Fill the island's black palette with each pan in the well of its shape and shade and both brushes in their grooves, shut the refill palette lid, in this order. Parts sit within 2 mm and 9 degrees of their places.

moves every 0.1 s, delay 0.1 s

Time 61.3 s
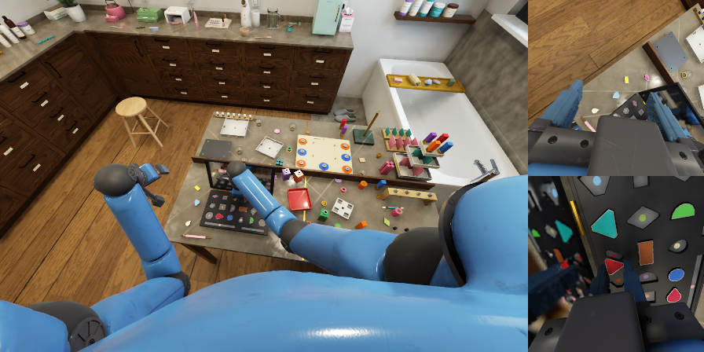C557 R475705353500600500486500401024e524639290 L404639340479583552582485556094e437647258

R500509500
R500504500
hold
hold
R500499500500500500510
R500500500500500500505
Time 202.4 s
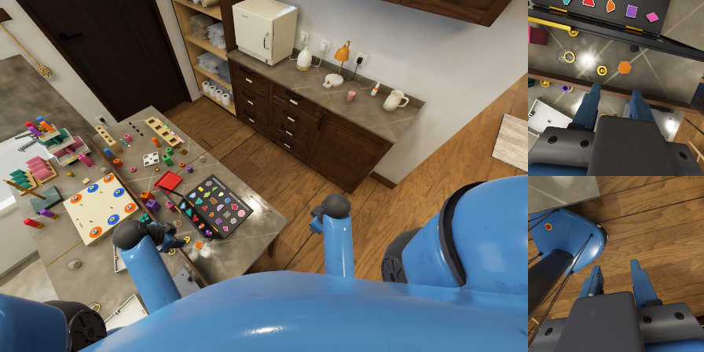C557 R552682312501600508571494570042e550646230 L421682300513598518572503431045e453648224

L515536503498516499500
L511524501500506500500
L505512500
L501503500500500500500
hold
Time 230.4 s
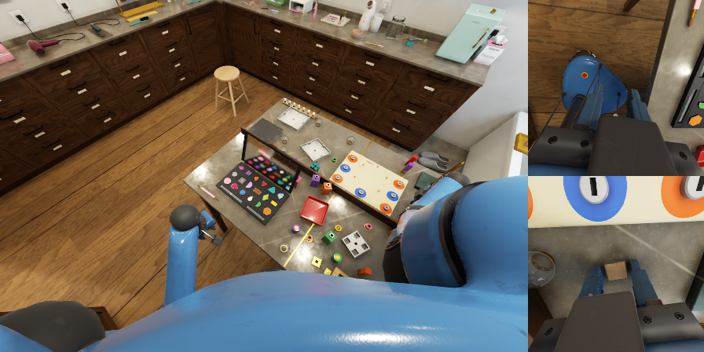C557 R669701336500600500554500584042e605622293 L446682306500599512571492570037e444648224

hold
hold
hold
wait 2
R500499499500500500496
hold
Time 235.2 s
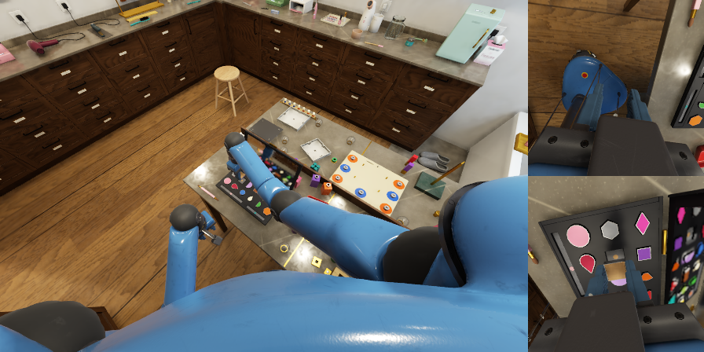C557 R474689375500600501564499577029e517626308 L446682306500599512571492570037e444648224

R500506500
R501511499
R501516499
R501519499
R500515500
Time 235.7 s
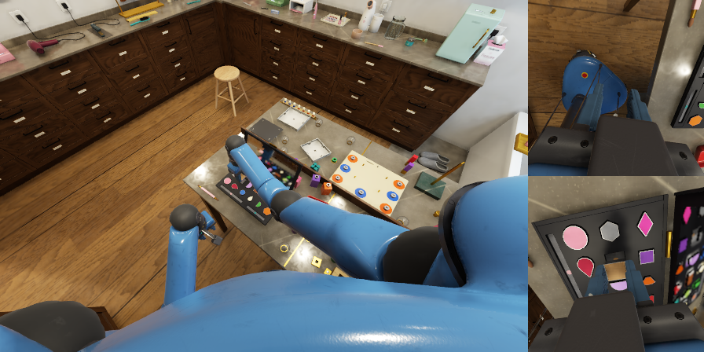C557 R475694375501600500564499577029e517626308 L446682306500599512571491570037e444648224

R500509500
R500504500
R500502499
hold
hold
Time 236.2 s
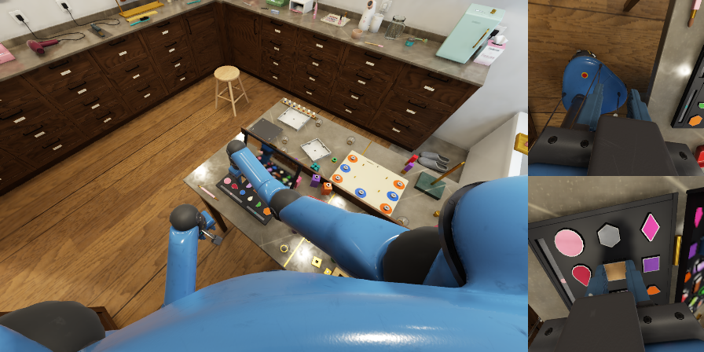C557 R474699375500600501564499577029e517625308 L446682306500599512571492570037e444648224

R500500500500500500510
R500500500500500500505
hold
hold
hold
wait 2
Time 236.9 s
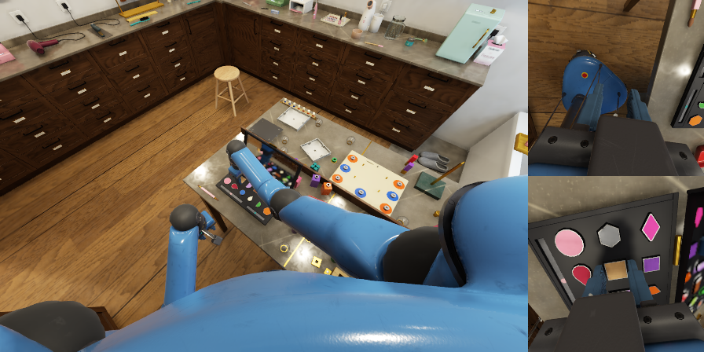C557 R474699375500600501564499577034e517625309 L446682306500599512571492570037e444648224

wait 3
R504490497
R509480493
R520476485
R532475476500500500488
R542477471
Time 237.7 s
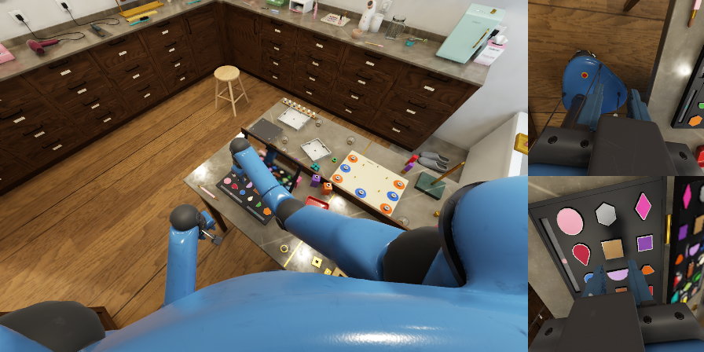C558 R481691370500600501564499577034e522631303 L447682306501599511571491570037e444648223

R549478469501500500500
R554483470503500501500
R557488472506499502500
R560491474507499501500
R561493476506499500500
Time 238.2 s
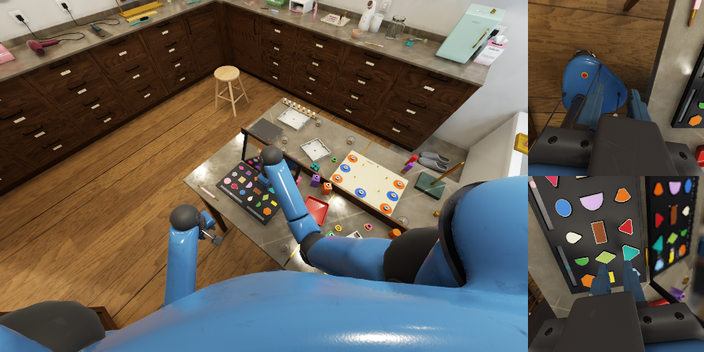C557 R509681354497600508563495577022e539645282 L446682306501599512571491570037e444648223

R561495477505499498500
R562496478504500497500
R562497479503500496500
R562498479502499495500
R562499480500499494500
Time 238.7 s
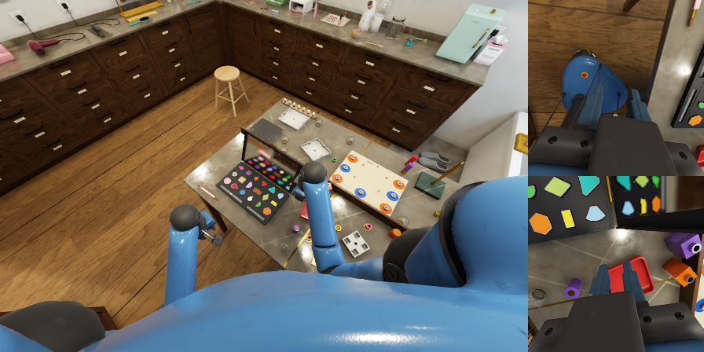C557 R542678342501599517562487577022e550650260 L446682306501599512571491570037e444648224

R563499480499499494500
R563499479499499494500
R562499479498499494500
R562500478497499495500
R562499477497499495500
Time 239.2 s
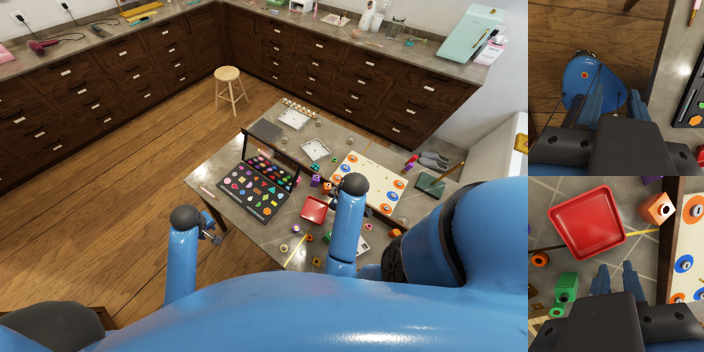C557 R576677330509599515559483579022e549649250 L446682306501599512571491570037e444648224

R561499475497500495500
R561499473497500495500
R559499469497499496500
R556500465497499497500
R547500457497499498500
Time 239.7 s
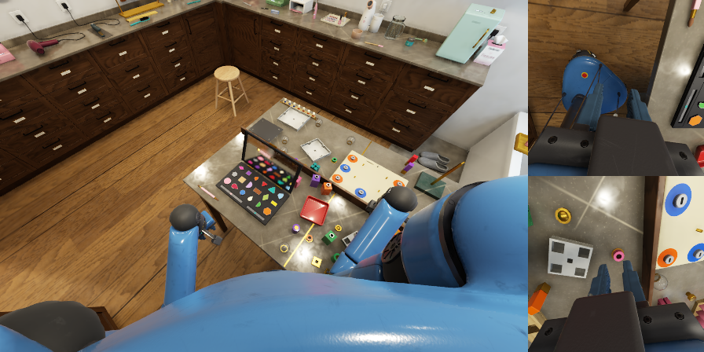C557 R608677314515598510557483581022e548649254 L446682306501599512571491570037e444648223

R539500448496499498500
R536502444496499499500
R536504445496500500500
R537506448496500501500
R537507451497499503500
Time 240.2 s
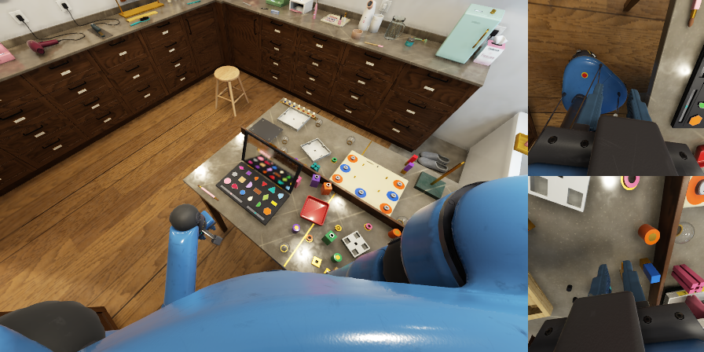C557 R629678286515599505555488582022e550650256 L447682306501599512571491570037e444648224

R530505461497500503500
R521503474498500503500
R511502486
hold
R500500499
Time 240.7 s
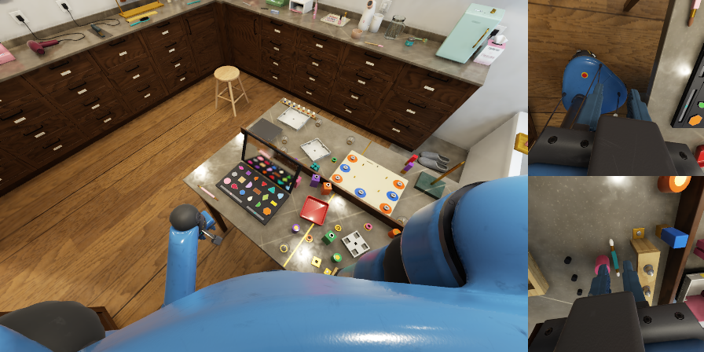C557 R640680271510599502555492583022e559649258 L446682306500599512571492570037e444648224

hold
R501500500500500500495
R501503500500500501500
R500507499499500503500
R500512499499501504500
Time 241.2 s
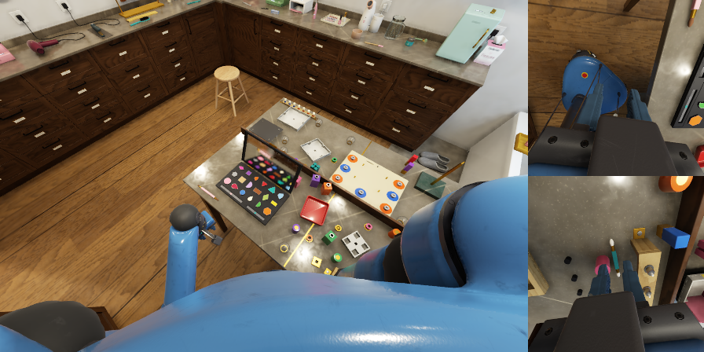C557 R640681271509600502555493583022e560649258 L446682306500599512571492570037e444648224

R501516500499501505500
R501519500499500505500
R500519500500500503500
R500519500500500502500
R500520500
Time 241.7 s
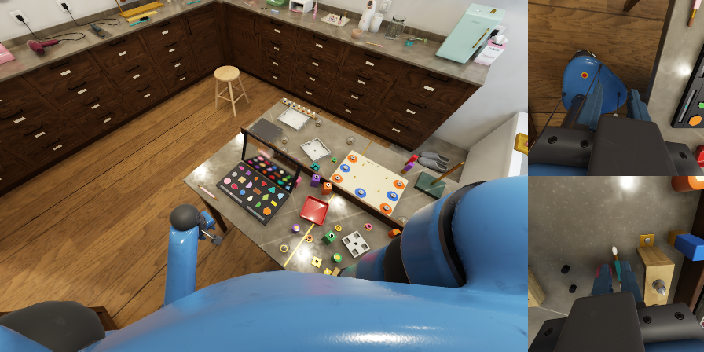C557 R640691271501600501556499583017e562649258 L446682306500599512571492570037e444648224

R500519500
R499518500
R500515500
R500510500
R500505500
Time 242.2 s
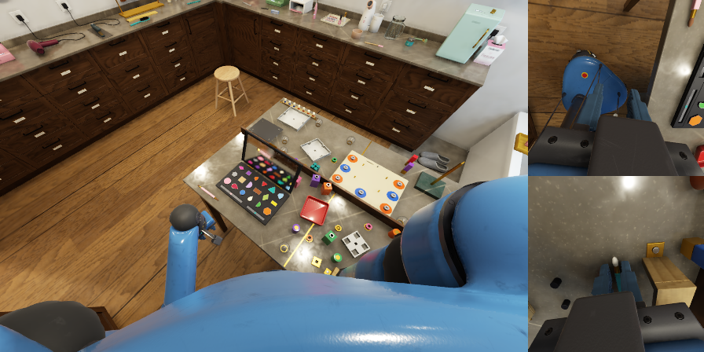C557 R640701271500600500556499583017e561649258 L446682306500599512571492570037e444648224

hold
hold
R500500500500501500491
hold
hold
hold
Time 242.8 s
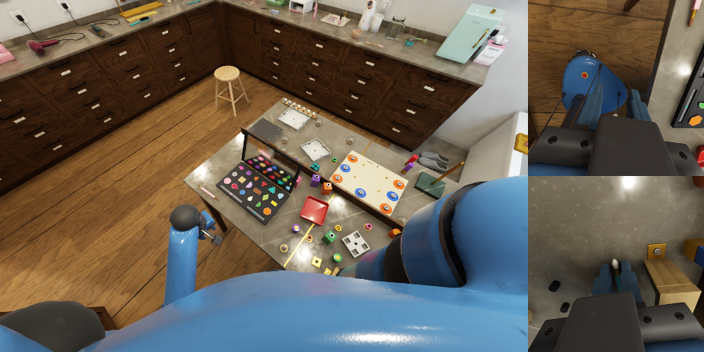C557 R640701271500600500557499582017e561649258 L446682306500599512571492570037e444648224

hold
hold
hold
R500499500500500500497
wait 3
R500487500
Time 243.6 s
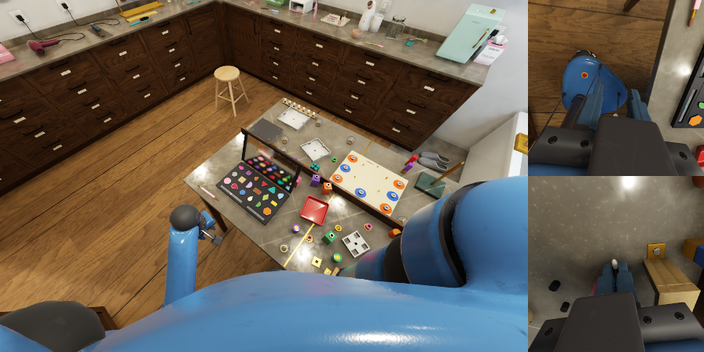C557 R640701271500600500557499582009e561649258 L446682306500599512571492570037e444648224

R500472500500500498500
R499458501501500494500
R497451504502500491500
R489459518503500491500
R480474533503500493500
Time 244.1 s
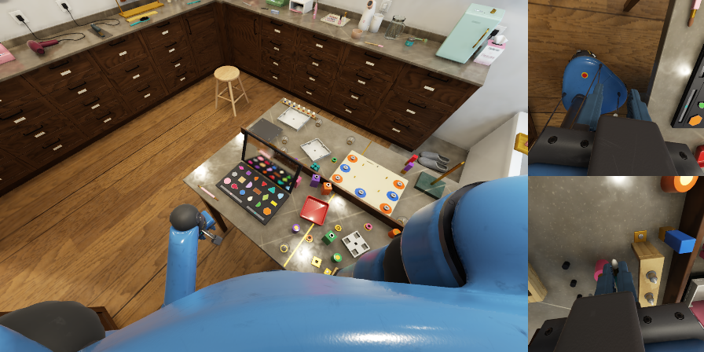C557 R639682273511599502557492582009e559649258 L446682306500599512571492570037e444648224

R473488546503500496500
R469498554504500499500
R465503556504500502500
R462505553503500503500
R456504549503501504500
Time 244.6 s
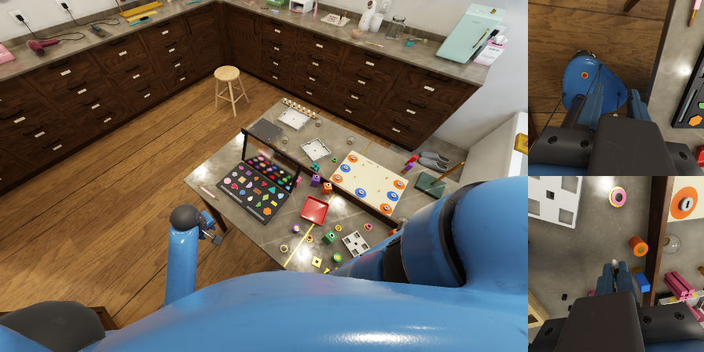C557 R623678299515599508556485581009e551650257 L446682306500599512571492570037e444648223

R451503544503501504500
R446501538503501503500
R443500533503501503500
R440500528503501504500
R438499524503501505500
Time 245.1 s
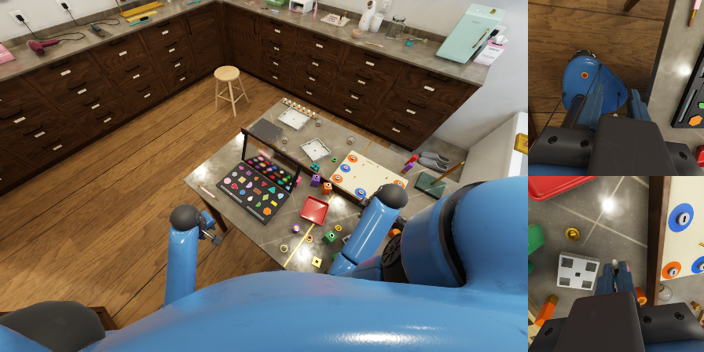C557 R595679321510599512559484579009e548649253 L446682306500599512571492570037e444648224

R437498520503500505500
R437497517503500504500
R436497515503501505500
R435497514503501505500
R435496514502501505500
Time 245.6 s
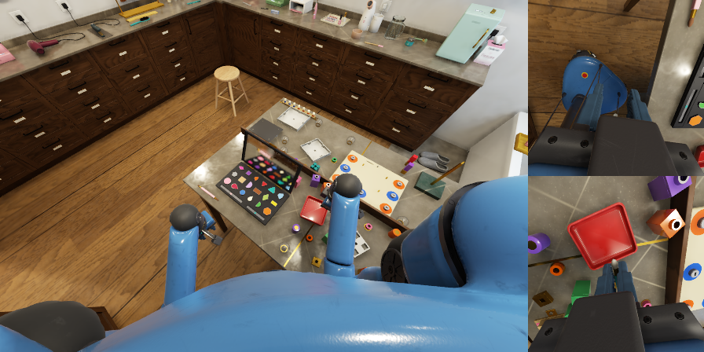C557 R561677332504598517561484578009e549649248 L446682306500599512571492570037e444648224

R435497514501501506500
R435498514501500506500
R435498513500500506500
R434498511499501505500
R434500510498501504500
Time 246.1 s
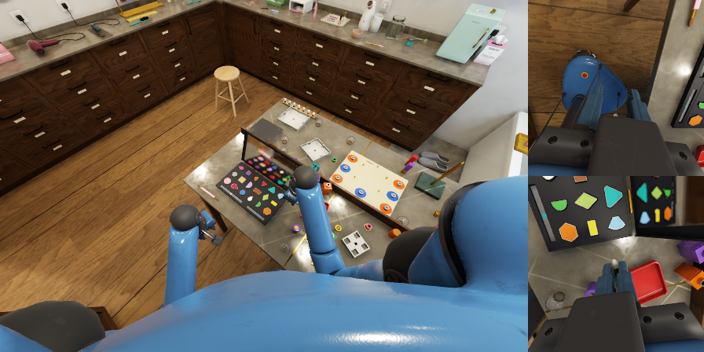C557 R525675339495598519563488577009e551650257 L446682306500599512571492570037e444648224

R434504507496500503500
R437510503493500501500
R445521496490501497500
R456530490489501495500
R469528489492500495500
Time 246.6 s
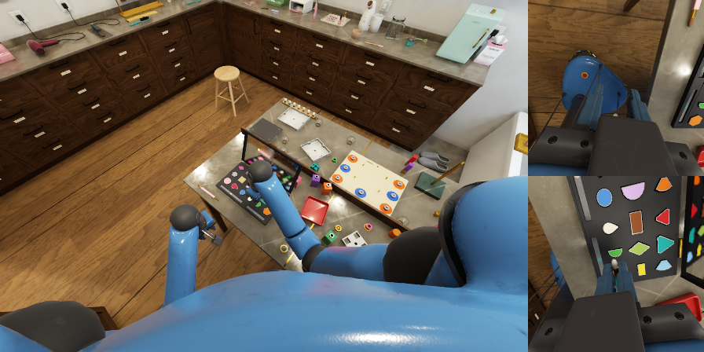C557 R493682340497600507564497577009e540647273 L446682306500599512571492570037e444648223

R480521491495500497500
R490511495
hold
R500500500
hold
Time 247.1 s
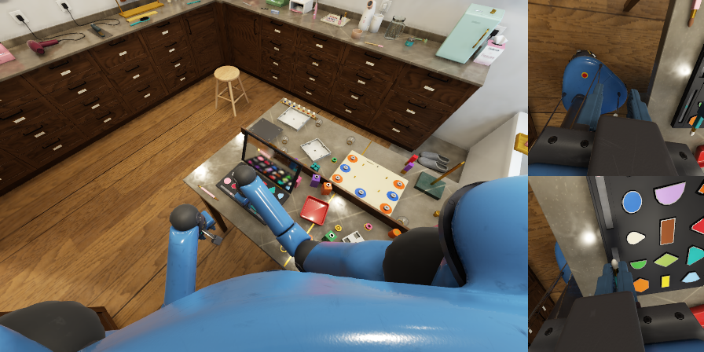C557 R485689338501600500564499577009e534646277 L446682306500599512571492570037e444648224

R500501500
R500506500
R500511500
R501516500
R501519500
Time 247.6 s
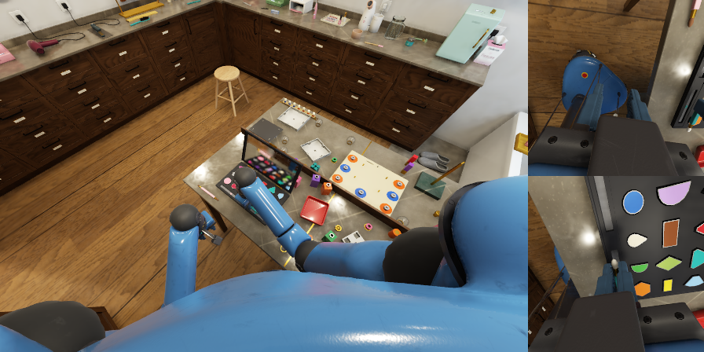C557 R485693338500600500564499577009e535646276 L446682306500599512571491570037e444648224

R500516500
R499509500
R500504500
R500501500
hold
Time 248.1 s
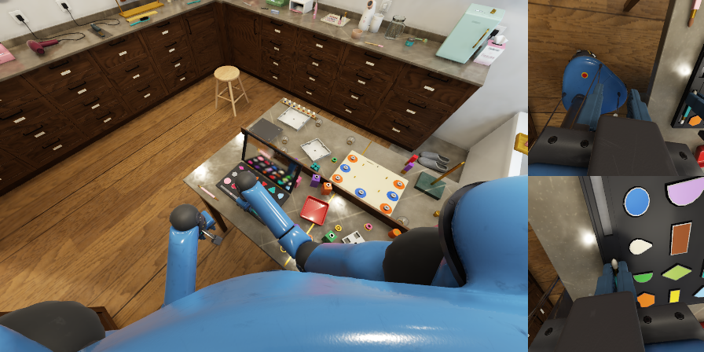C557 R485699338500600500564500577009e535646276 L446682306500599512571491570037e444648224

hold
R500500500500500500505
hold
hold
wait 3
R501490500 L498499509499500500485
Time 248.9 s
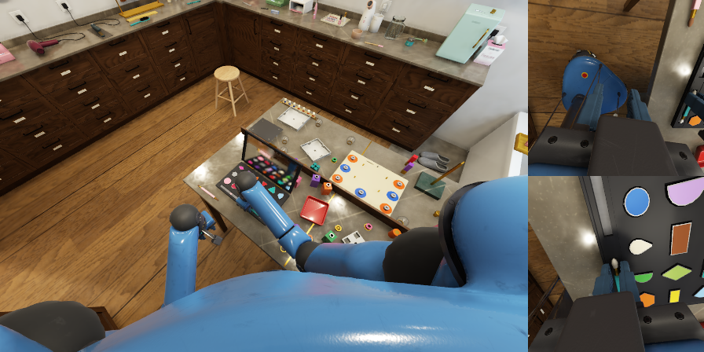C557 R485699338500600500564500577014e535646276 L446682306500599512571492570037e444648224

R506481499501501500500 L495498521499499500500
R521475498503505501500 L491498536500497500500
R538473496506509503500 L488497549501496500500
R548472495508512504500 L486495557501496500500
R551472494509514505500 L486495559500495500500
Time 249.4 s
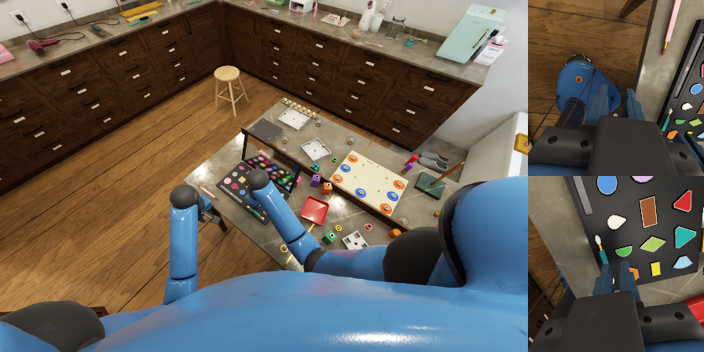C557 R497687336497600507571497570014e541648270 L442681325500599511567491573022e445650239

R549472494508514505500 L485495560498495500500
R544475495507511504500 L485496559496495500500
R533481497505508503500 L486504550494496500500
R521488498 L489514538493497500500
R510495499501502500500 L495530522495498500500
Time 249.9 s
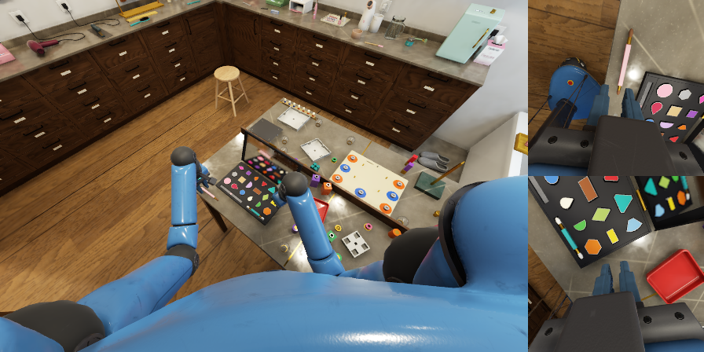C557 R519674334492598521584496554014e552650254 L434682355500600503561498579022e441642273

L499541508
R501499499 L500539500
L500529498
L501518498
L501511499
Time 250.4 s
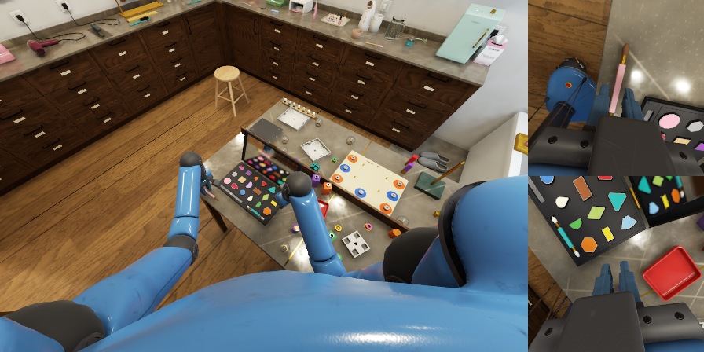C557 R521673333492597521585495553014e552650253 L434699359500600500560500580022e441639280

L500505500
L500502500
hold
hold
L500499500500500500485
R500500500
